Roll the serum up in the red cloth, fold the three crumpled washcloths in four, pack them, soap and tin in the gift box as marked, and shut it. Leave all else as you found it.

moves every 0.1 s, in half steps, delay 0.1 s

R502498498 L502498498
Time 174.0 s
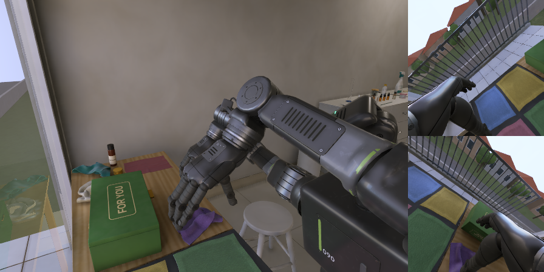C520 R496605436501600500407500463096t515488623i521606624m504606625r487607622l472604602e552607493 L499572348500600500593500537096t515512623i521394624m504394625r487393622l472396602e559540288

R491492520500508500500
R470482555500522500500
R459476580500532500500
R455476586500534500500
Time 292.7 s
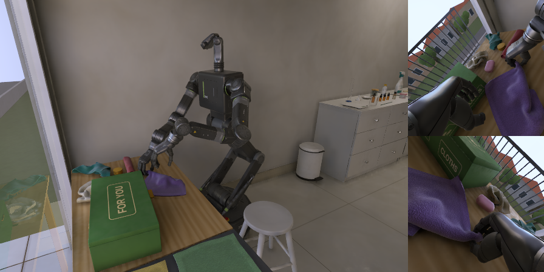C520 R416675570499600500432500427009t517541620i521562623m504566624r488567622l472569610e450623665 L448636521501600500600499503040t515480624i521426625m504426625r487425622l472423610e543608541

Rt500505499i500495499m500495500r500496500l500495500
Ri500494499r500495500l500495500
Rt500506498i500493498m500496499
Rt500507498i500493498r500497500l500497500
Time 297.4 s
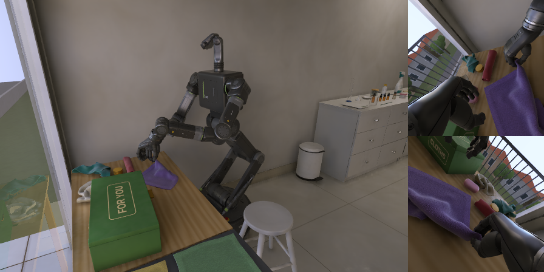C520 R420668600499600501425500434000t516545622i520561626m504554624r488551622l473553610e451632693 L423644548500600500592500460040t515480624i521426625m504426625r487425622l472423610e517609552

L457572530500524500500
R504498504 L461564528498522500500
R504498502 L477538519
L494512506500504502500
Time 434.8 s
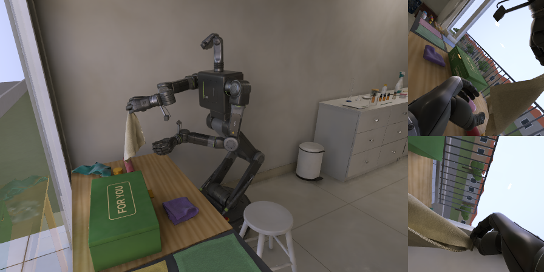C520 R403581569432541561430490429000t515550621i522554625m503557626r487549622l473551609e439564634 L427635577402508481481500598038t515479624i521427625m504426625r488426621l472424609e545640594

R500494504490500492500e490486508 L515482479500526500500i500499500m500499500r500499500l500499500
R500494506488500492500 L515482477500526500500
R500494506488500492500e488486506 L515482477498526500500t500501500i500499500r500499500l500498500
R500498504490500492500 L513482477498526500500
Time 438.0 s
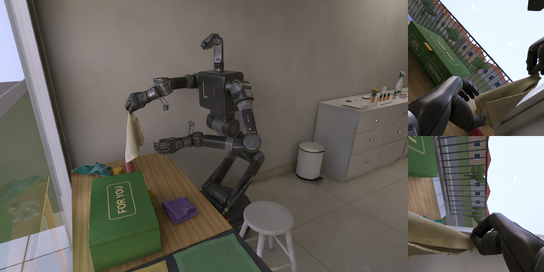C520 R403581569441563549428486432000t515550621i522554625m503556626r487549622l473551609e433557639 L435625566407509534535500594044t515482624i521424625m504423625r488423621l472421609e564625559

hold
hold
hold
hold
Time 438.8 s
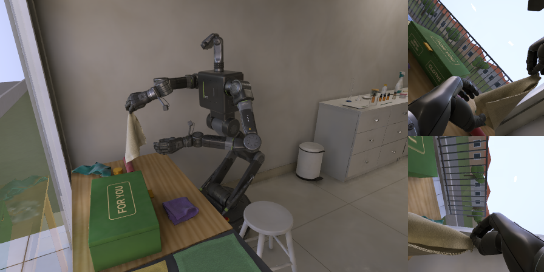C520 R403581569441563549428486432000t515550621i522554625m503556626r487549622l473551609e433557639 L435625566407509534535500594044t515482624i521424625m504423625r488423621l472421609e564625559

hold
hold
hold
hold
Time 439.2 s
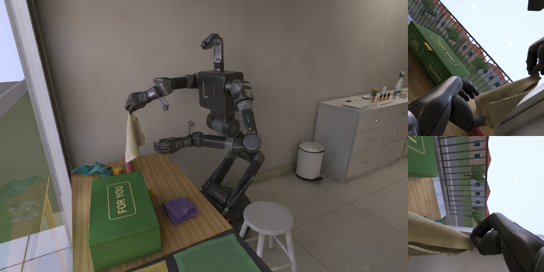C520 R403581569441563549428486432000t515550621i522554625m503556626r487549622l473551609e433557639 L435625566407509534535500594044t515482624i521424625m504423625r488423621l472421609e564625559

hold
hold
hold
L488494496496508494500t500499500r500501500l500501500
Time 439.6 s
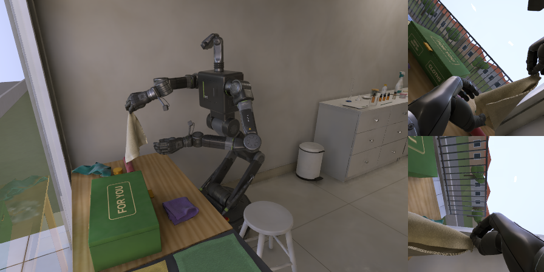C520 R403581569441563549428486432000t515550621i522554625m503556626r487549622l473551609e433557639 L435625566407509534535500594044t515482624i521424625m504423625r488423621l472421609e564625559

L476488489494516488500t501494500i500503500m500502500r500502500l500503500
L471484483491518486500t500499500i500500501m499500500
L471486483491518486500t501494500i500503500m500502500r500503500l500503500e467432431
L471486485493520486500t500500501m500502500r500502500e463424431
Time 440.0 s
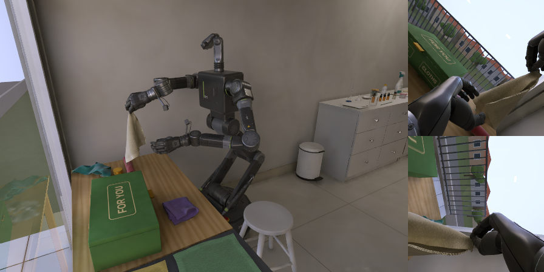C520 R403581569441563550428486432000t515550621i522554625m503556626r487549622l473551609e433557639 L430624563412517544544501590040t515479624i521425626m504424625r488425621l472424609e558614546

L473484487493518486500t500496500i500504499e461420437
L476488501491514486500t500490498i500507499m500503499e460430450
L477492515492512488500t500501500i500500501m500502500e456434462
L477498525494510488500i500498500e451434466
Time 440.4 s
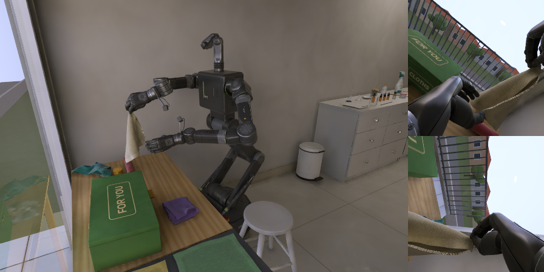C520 R403581569441563550428486432000t515550621i522554625m503556626r487549622l473551609e433557639 L425622562420528553555500584029t515473623i521431625m504427625r488427621l472425609e549600535

L477496523494508490500e449432472
L483500523i500499500e459456486
L487500525498502498500e472480497
L491504528e476496501
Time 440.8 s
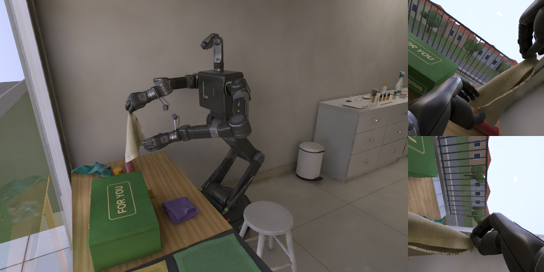C520 R402581569441564549428486432000t515550621i522554625m503556626r487549622l473551609e433557639 L420623567424534555559500581036t515478624i521428625m504428625r488427621l472425609e541590531

L491500526e478500503
L489502528
L489500524
L495502516
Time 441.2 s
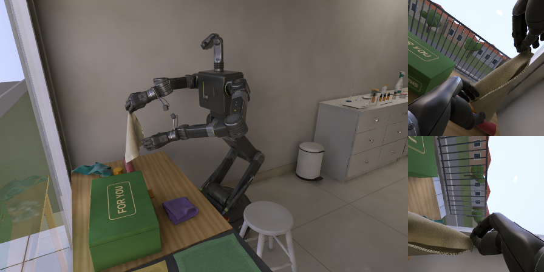C520 R403581569441563550428486432000t515550621i522554625m503556626r487549622l473551609e433557639 L418623571424534555559500581036t515478624i521428626m504428625r488427621l472425609e537591532

hold
hold
hold
hold
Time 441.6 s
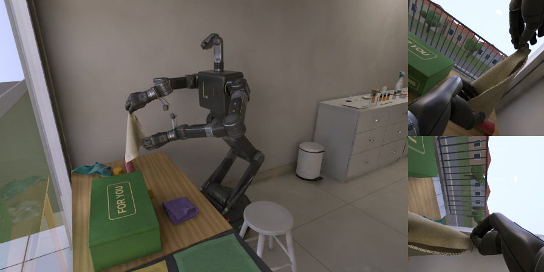C520 R403581569441563549428486432000t515550621i522554625m503556626r487549622l473551609e433557639 L418624573424534555559500581036t515478624i521428626m504428625r488427621l472425609e536591533

hold
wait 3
Lt500498500i500502500m500502500r500502500l501502500
Lt500496500i500503500m500501500r500503500
Lt500498500i500502500m500501500r500501500
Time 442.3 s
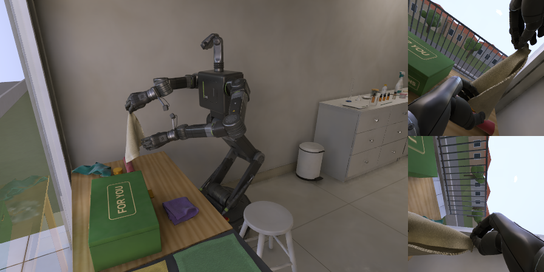C520 R403581569441563549428486432000t515550621i522554625m503556626r487549622l473551609e433557639 L418624573424534555559500581034t515478624i521429626m504429625r488428621l472426609e536591533

Lt500498500i500502500m500501500r500503500l500503500
Lt500491498i500505499m500503499
L498498504t499500500i500501500m499500500
Lt500494499i500504499m500501500r500504500l500503500
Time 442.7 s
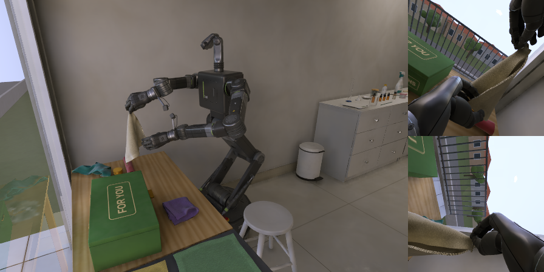C520 R403581569441563549428486432000t515550621i522554625m503556626r487549622l473551609e433557639 L418624573424534555559500581024t515471623i521433625m504431625r488431621l473429609e536591533

Lt500502501i500500501r500501500l500502500
Li500501500r500502500l500502500
Lt501493498i500504499m500503499
Lt500498500i500503500m500504500r500503500l500503500
Lm500504500r500503500
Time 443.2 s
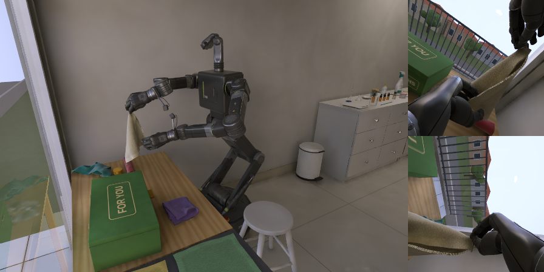C520 R403581569441563550428486432000t515550621i522554625m503556626r487549622l473551609e433557639 L417624573424534555559500581020t516469623i521436625m504432625r488433621l472431609e536591533

Lm500504501
Lt500499500i500501500m500499500r500505500l500505500
Lt500500501i500502500m500501500r500501500l500501500
Lt500499500r500502500l500502500
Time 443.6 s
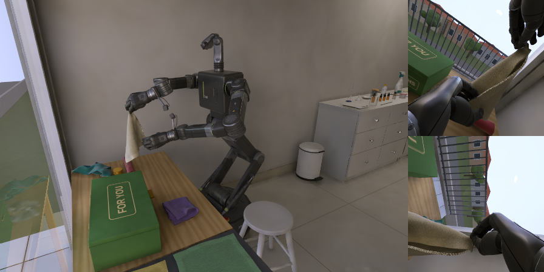C520 R403581569441563549428486432000t515550621i522554625m503556626r487549622l473551609e433557639 L417624573424534555559500581018t515469624i521437625m504435625r488438621l472436609e536591533

Lt500492498i500505499m500504500
Lt500498500i500501500
Lt500495499i500503499m500501500r500502500l500502500
Lt500503501i500500501m500501500r500501500
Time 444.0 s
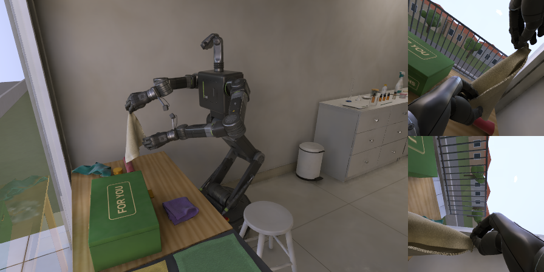C520 R403581569441563549428486432000t515550621i522554625m503556626r487549622l473551609e433557639 L417624573424534555559500581011t515465624i521441625m504438625r488439621l472437609e536591533

L498496502t500499500i500501500r500505500l500505500
Lt501491497i500505498m500503499
L500498504t500501500i500501500m500501500r500501500l500501500
Lt500496499i500503500m500501500r500503500l500502500
Lt500494498i500505499m500502499
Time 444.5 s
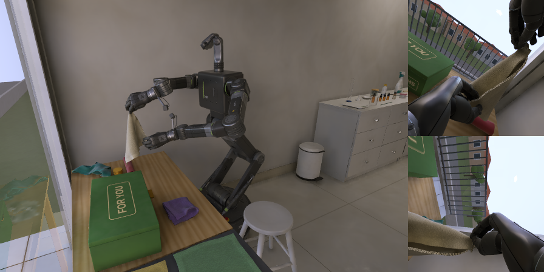C520 R403581569441563549428486432000t515550621i522554625m503556626r487549622l473551609e433557639 L417624573424534555559500581006t516462623i521443625m504440625r488443621l472441609e536591533

Lt501490497l500503500
Lt501491497i500506498m500503499r500502500
Lt501485495i499509497m500504499
Lt502483493i499511496
Lt502477489i499514494m500506498r500501500l500501500
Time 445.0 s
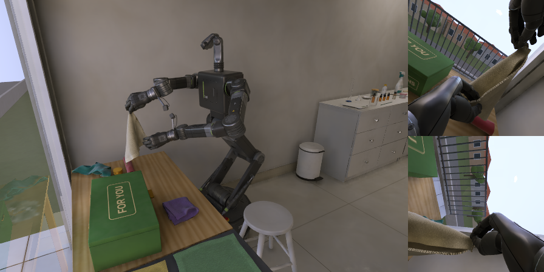C520 R403581569441563549428486432000t515550621i522554625m503556626r487549622l473551609e433557639 L417624573424534555559500581001t516459623i521444625m504442624r488446622l472444609e536591533

Lt503476488i499516493m500507497r500501500l500502500
hold
Lm501506498r500501500
Li499517493r500501500
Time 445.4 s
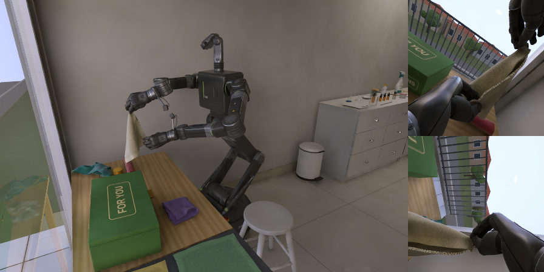C520 R403581569441563549428486432000t515550621i522554625m503556626r487549622l473551609e433557639 L417624573424534555559500581000t516458622i521444625m504443624r488447622l472446609e536591533

Lt503476489
Lm500506497r500501500l501501500
hold
Lt503476488i500519492m500507497r500501500
Ll500501500
Lr500501500
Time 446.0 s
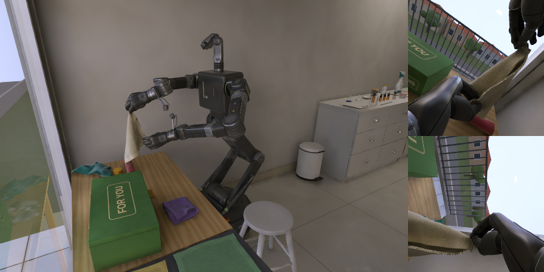C520 R403581569441563549428486432000t515550621i522554625m503556626r487549622l473551609e433557639 L417624573424534555559500581000t517456622i527445625m504446624r488449622l473447609e536591533

Li493516493m501505498r500501500l500501500
Lt501477488i492515494
hold
Li496517493
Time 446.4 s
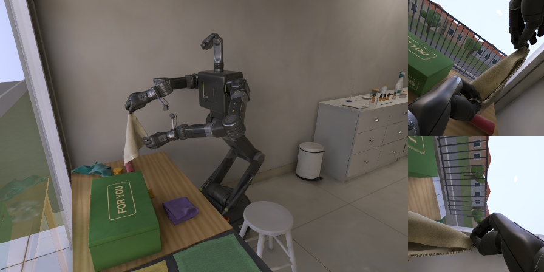C520 R403581569441563549428486432000t515550621i522554625m503556626r487549622l473551609e433557639 L417624573424534555559500581000t515455622i524445626m504446623r488450622l473448609e536591533

Lm500505498r500501500l500501500
hold
Li498518492
hold
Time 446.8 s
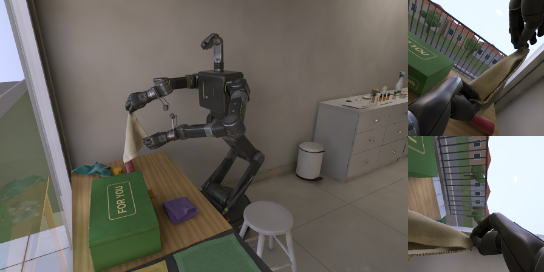C520 R403581569441563549428486432000t515550621i522554625m503556626r487549622l473551609e433557639 L417624573424534555559500581000t514455622i519445626m503446623r488450622l473448609e536591533

hold
hold
hold
hold
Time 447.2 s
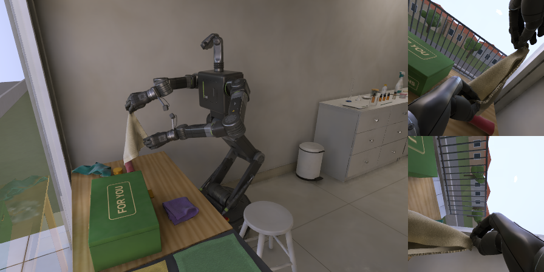C520 R403581569441563549428486432000t515550621i522554625m503556626r487549622l473551609e433557639 L417624573424534555559500581000t513455621i518444626m503447623r488451622l473449609e536591533

hold
hold
hold
hold
